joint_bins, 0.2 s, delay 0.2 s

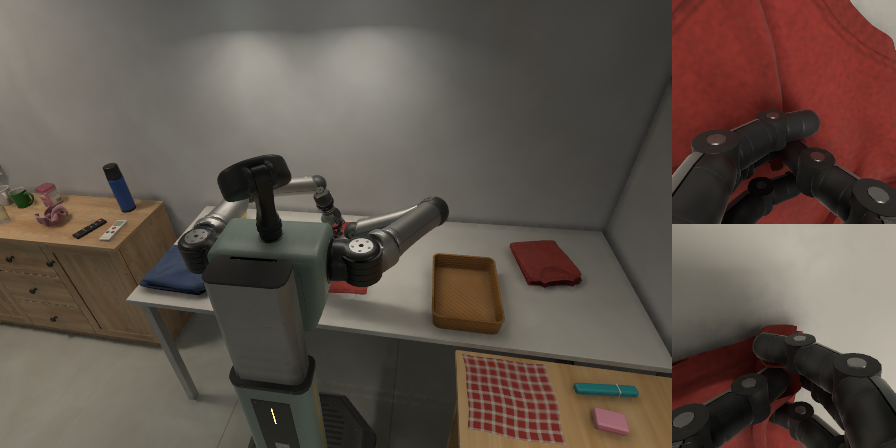R joints 89 39 -117 130 -32 -14 74, 354 14 33, 1 58 -81, -6 81 58, 0, tips 0 -6 142, 23 -8 141, 0 9 150, -23 -10 142. L joints 92 2 -110 61 -58 1 -74, 684 -38 43, 28 -15 -95, 65 -70 30, 0, tips 0 7 145, 23 11 141, 0 -9 149, -23 7 141. Torso joints 674. Base. Camera -712 -354 1108, 79 18 -58, 18 -98 -7

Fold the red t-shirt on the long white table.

128 128 128 129 128 127 128 0 128 128 128 128 128 128 128 128 128 128 128 128 127 123 128 122 128 129 128 0 128 128 128 128 128 128 128 128 128 128 128 128 128 128 128 128
